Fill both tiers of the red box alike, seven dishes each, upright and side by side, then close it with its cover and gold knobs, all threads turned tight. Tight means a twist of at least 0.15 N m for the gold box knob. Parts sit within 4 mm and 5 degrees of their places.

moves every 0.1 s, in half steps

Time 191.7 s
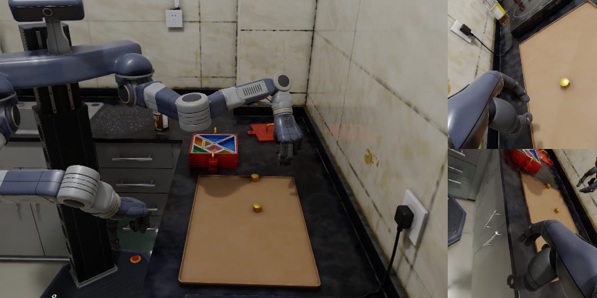C526 R442647426500600500556500583062t515507624i524585625m507585625r490540566l479539560e355607413 L545634501500600500481500598018t515469624i523436626m506436625r490460566l479461560e478592493

hold
L500500519498488499500t500503500i500498500m500498500
L501500540498472499500t500504500i500497500m500497500
L504502569496456499500
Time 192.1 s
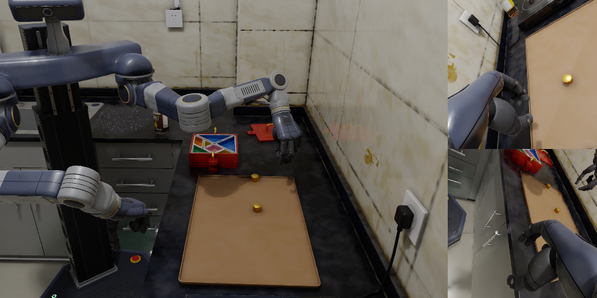C526 R442647426500600500556500583062t515507624i524585625m507585625r490540566l479539560e355607413 L546635507500600499467501594023t515472624i523434626m506434625r490460566l479461560e478592493

L505504590496444499500e503504503
L505504603497434497500e506500506
L506504606497430497500e507504504
L506504606497430497500e508506507
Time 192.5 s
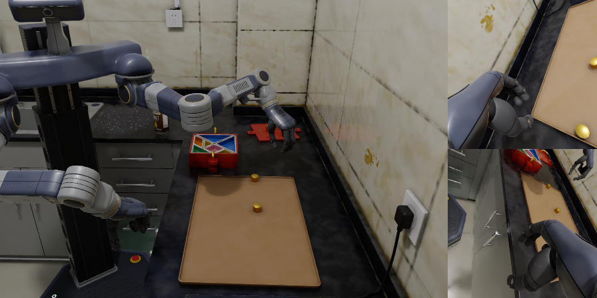C526 R442647426500600500556500583062t515507624i524585625m507585625r490540566l479539560e355607413 L548636529503600496426505567025t515473624i523433626m506434625r490460566l479461560e480593495

L508504606498430495500e508504507
L506506606498430493500e506508508
L506506608500430494500e508514509
L506504608499430496500e511514512
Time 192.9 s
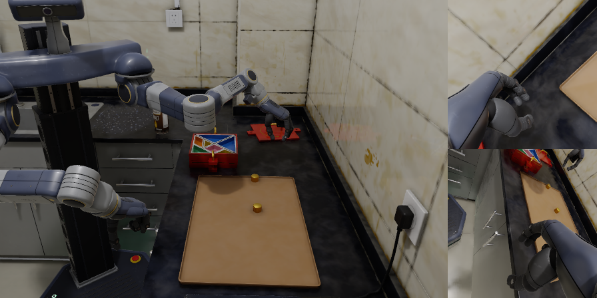C526 R442647426500600500556500583062t515507624i524585625m507585625r490540566l479539560e355607413 L550638552509600498402509519025t515473624i523433626m506434625r490460566l479461560e482594497

L507504604499432496500e511514512
L509504604502430494500e509516511
L509504604504430495500e510516514
L507504604504430495500e511520517
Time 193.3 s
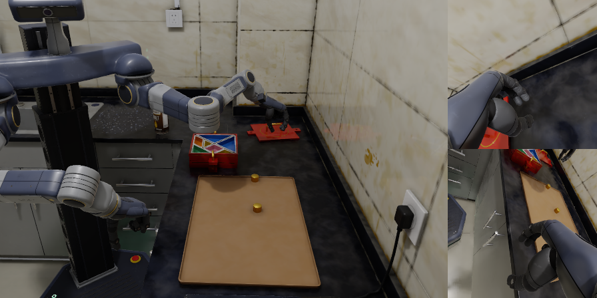C526 R442647426500600500556500583062t515507624i524585625m507585625r490540566l479539560e356607413 L552639576512599503406512467025t515473624i523433626m506434625r490460566l479461560e485596501

L507504604504430495500e516518522
L509504604506430494500e518516527
L511506603506430496500e521528537
L511504603506430496500e527534551
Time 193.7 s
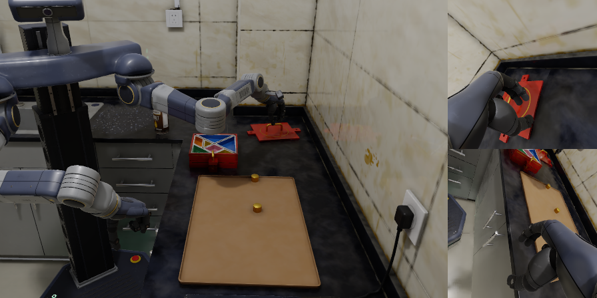C526 R442647426500600500556500583062t515507624i524585625m507585625r490540566l479539560e355607413 L555640599511599513436517425025t515473624i523433626m506434625r490460566l479461560e489600508

L511506605508430496500
L511506603507430498500
L512510601505430498500
L510518594505434498500
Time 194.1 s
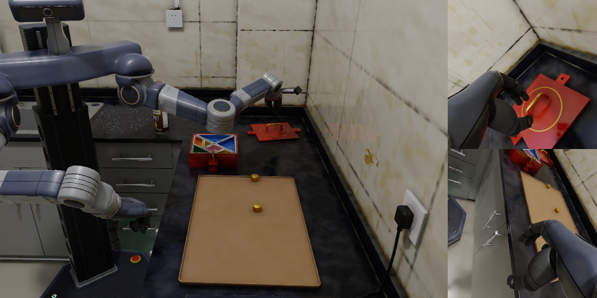C526 R442647426500600500556500583062t515508624i524585625m507585625r490540566l479539560e355607413 L557642622503598521483521404025t515473624i523433626m506434625r490460566l479461560e496608526

L507526585506440500500
L503530558504452499500
L500530532503466497500
L501520511503482497500
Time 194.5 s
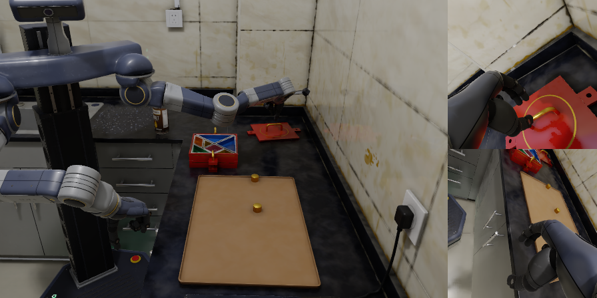C526 R442647426500600500556500583062t515507624i524585625m507585625r490540566l479539560e355607413 L558649633496597524514524404025t515473624i523433626m506434625r490460566l479461560e499610547

hold
R498500499
hold
hold
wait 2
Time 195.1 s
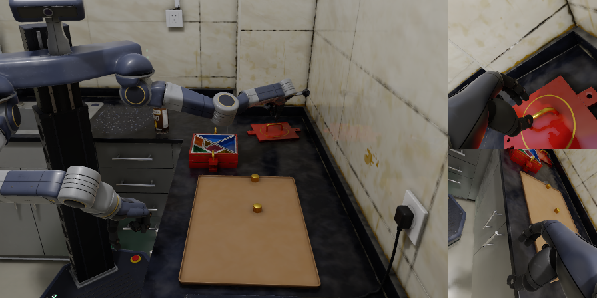C526 R442648426500600500556500583062t515508624i524585625m507585625r490540566l479539560e356607413 L558650633496597524515524404025t515473624i523433626m506434625r490460566l479461560e499610549

L496496499
hold
hold
hold
L497516501
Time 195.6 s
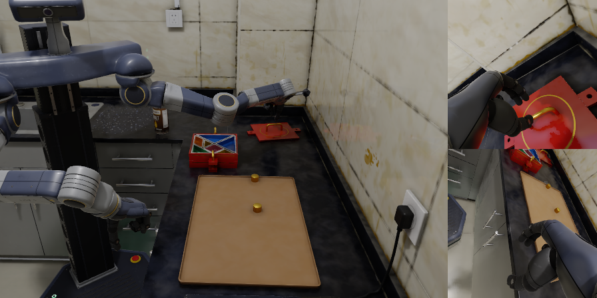C526 R442648426500600500556500583062t515507624i524585625m507585625r490540566l479539560e356607413 L558649633496597524515524404025t515473624i523433626m506434625r490460566l479461560e499610549

L499534502
L497538501
L498532499e499506504
L498522499
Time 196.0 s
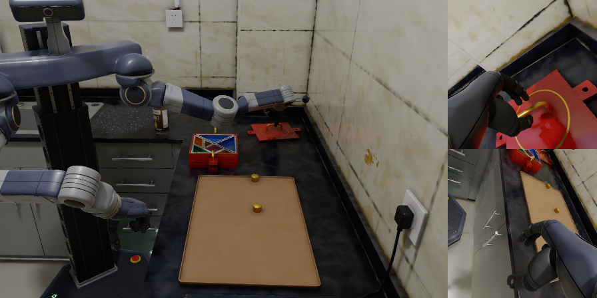C526 R442647426500600500556500583062t515507624i524585625m507585625r490540566l479539560e356607413 L559657633496597524515524404025t515473624i523433626m506434625r490460566l479461560e499613550

L497516501
L496508501
hold
hold
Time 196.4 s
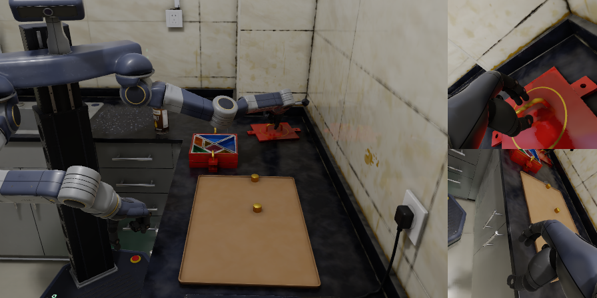C526 R442648426500600500556500583062t515507624i524585625m507585625r490540566l479539560e356607413 L558659633496597524515524404025t515473624i523433626m506434625r490460566l479461560e498614550

hold
Lt500495500i500505500m500504500
Lt500494500i500506500m500505500
Li500506500m500505500
Lt500495500i500506500m500505500
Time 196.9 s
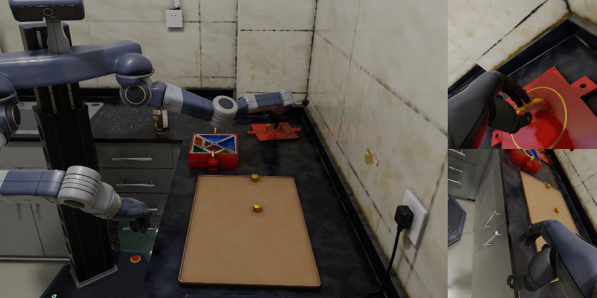C526 R442648426500600500556500583062t515507624i524585625m507585625r490540566l479539560e356607413 L558659633496597524515524404014t515468624i524440626m506439625r490460566l479461560e498614550

Lt500496500i500506500m500505500
Lt500496500i500506500m500505500
Lt500496500i500502499m500505500
Lm501500500
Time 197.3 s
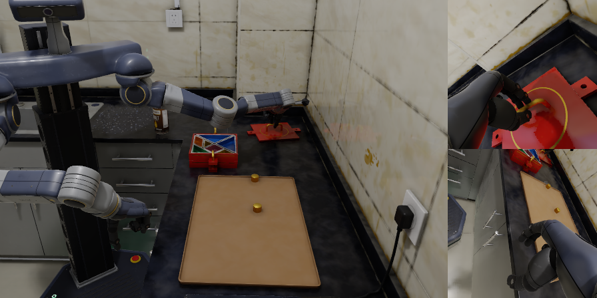C526 R442647426500600500556500583062t515507624i524585625m507585625r490540566l479539560e356607413 L558659633496597524515524404006t515464625i524443626m506443626r490460566l479461560e498614550

Lt501493498i499506498m500503498r500500499l500500499
Lt502487495i498510497m500506496r500500497l500500498
Lt502482493i498512496m499510495l501500497
Lm499509496r500500497
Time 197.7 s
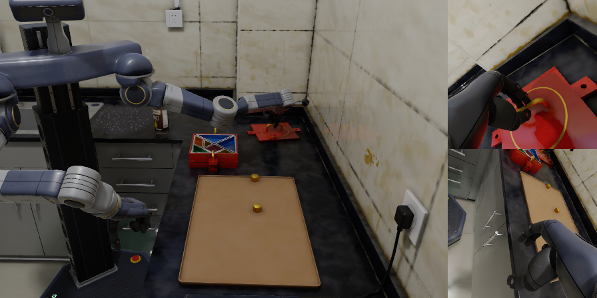C526 R442648426500600500556500583062t515508624i524585625m507585625r490540566l479539560e356607413 L559660633496597524515524404003t515463624i524445626m506444625r490460564l479461557e498614550

Li498511496r500500497l501499497
Lr500500497
L497494501t502482493r500500497l500500498
L497484501r500500497l500500498
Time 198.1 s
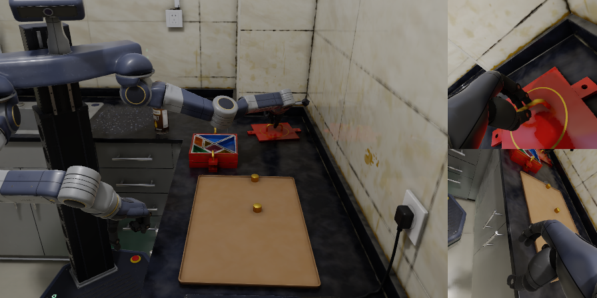C526 R442648426500600500556500583062t515507624i524585625m507585625r490540566l479539560e356607413 L559659633496597524515524404003t515463624i525446626m506444625r490460560l479461554e498614550

L496470501500502500500
L496456499500508500500
L496446499500514500500r500499498l500499498
L496444499500520500500
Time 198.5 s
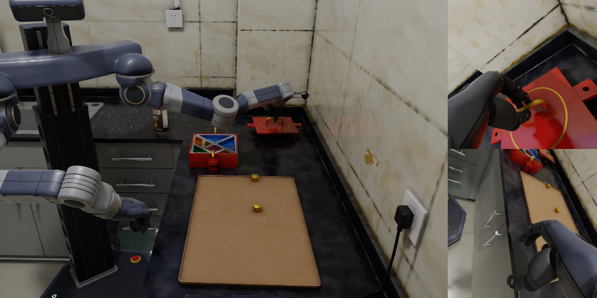C526 R442648426500600500556500583062t515507624i524585625m507585625r490540566l479539560e356607413 L559650633498597524507524403003t515463624i525446626m506444625r490460558l479460552e499612546

L496446501500526500500
L496450501500528500500r499499499l500499499
L496450501500528500500e504474470
L496450501500528500500e505468474
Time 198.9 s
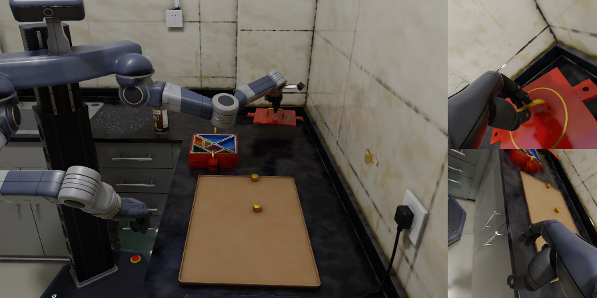C526 R442648426500600500556500583062t515507624i524585625m507585625r490540566l479539560e356607413 L559640633503597524487524404003t515463624i525446626m506444625r490459556l478459551e499608539

L496448501500528500500t503481493r500498499e503470480
L496450501500526500500e501470484
L496456499501524498500e503466486
L496466501501520498500e501472490
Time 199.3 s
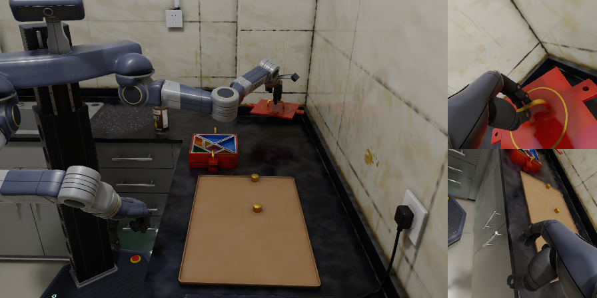C526 R442647426500600500556500583062t515507624i524585625m507585625r490540566l479539560e356607413 L558630633508597523469524408003t515463624i525446626m506444625r490457556l478458551e500601535

L496474501500514500500e500480494
Le501490498
hold
L498496499
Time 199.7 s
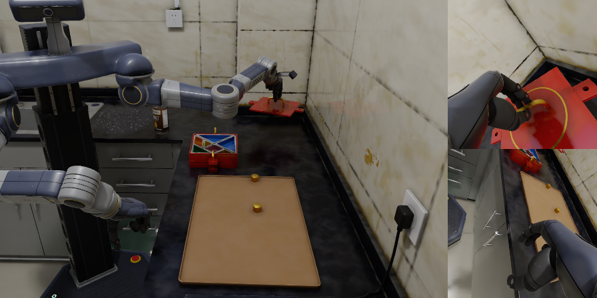C526 R442648426500600500556500583062t515507624i524585625m507585625r490540566l479539560e356607413 L558628633508597522465524409003t515463624i525446626m506444625r490457556l478458551e500598535

hold
hold
hold
B498497500
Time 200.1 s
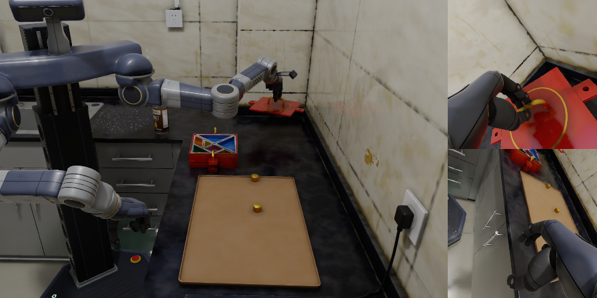C526 R442648426500600500556500583062t515507624i524585625m507585625r490540566l479539560e356607413 L558628633508597522465524409003t515463624i525446626m506444625r490457556l478458551e500598535

B491487501
B481474502
B473464502
B470459502
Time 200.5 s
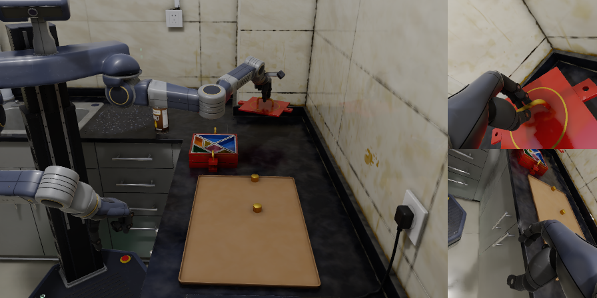C526 R427647426500600500555500583062t515508624i524585625m507585625r490540566l479539560e343607412 L543628633508597522466524409003t515463624i525446626m506444625r490457556l478458551e488597535

B471459503
B475465503
B483476502
B492490500
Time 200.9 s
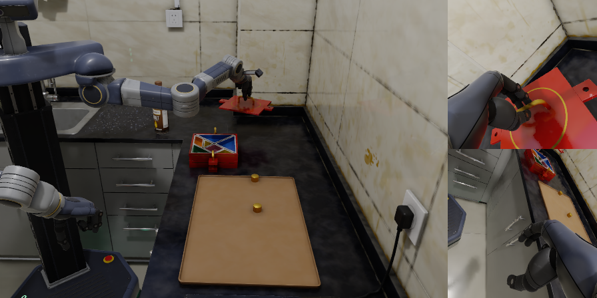C526 R411647426500600500555499584062t515508624i524585625m507585625r490540566l479539560e326607412 L525627634509597523466524409003t515463624i525446626m506444625r490457556l478458551e469598536

Lt504481492i497510496
hold
hold
hold
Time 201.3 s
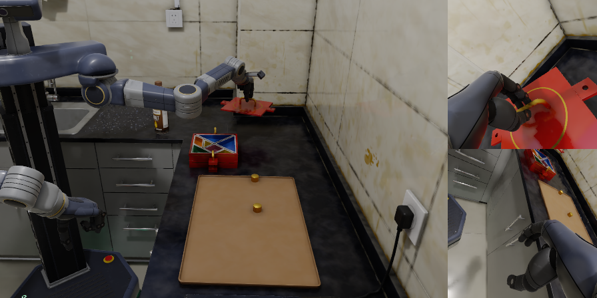C526 R413648426499600500555500584062t515508624i524585625m507585625r490540566l479539560e326607412 L527629634508597522466524409003t515463624i524446626m506444625r490457556l478458551e469598536

hold
hold
hold
hold
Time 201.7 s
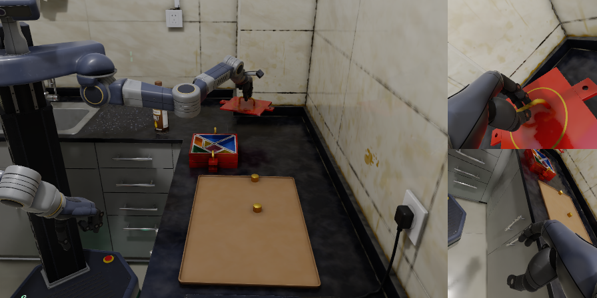C526 R412648426500600500555500584062t515508624i524585625m507585625r490540566l479539560e326607412 L526628634508597522466524409003t515463624i524446626m506444625r490457556l478458551e469598536

hold
L492480497500506500500
L486466491500512500500
L470456477501518498500
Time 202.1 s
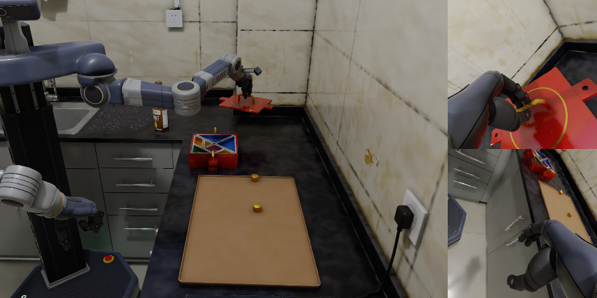C526 R412647426500600500555500584062t515508624i524585625m507585625r490540566l479539560e326607412 L525624633509597522460524411003t515463624i524446626m506444625r490457556l478458551e469595534

L453458465501524498500
L440466454500528500500e483450444
L431478447500528500500e477450437
L429488446500530500500e475456443
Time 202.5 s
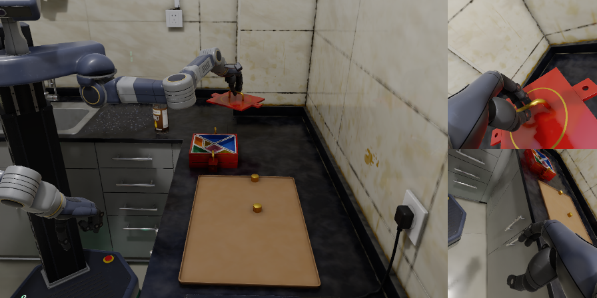C526 R412647426500600500555500584062t515508624i524585625m507585625r490540566l479539560e326607412 L512618622515597520443525421003t515463624i524446626m506444625r490457556l478458551e465585522

L429494446500530500500e476464454
L429498446499530502500e476468460
L430498445499530502500
L430498445500530500500
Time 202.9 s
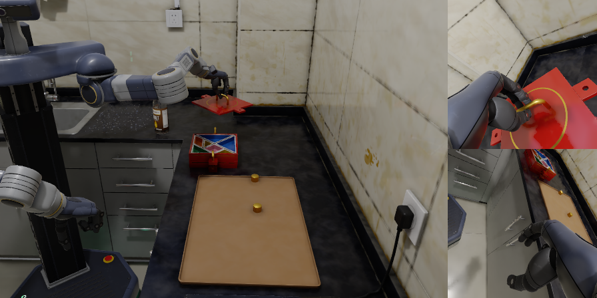C526 R412648426500600500555500584062t515508624i524585625m507585625r490540566l479539560e326607412 L497618610519597516427525436003t515463624i524446626m506444625r490457556l478458551e460578513

L429498446498530499500
L429496446497530501500e482472483
L431498447499532502500e483468488
L431498447500532500500e485470493
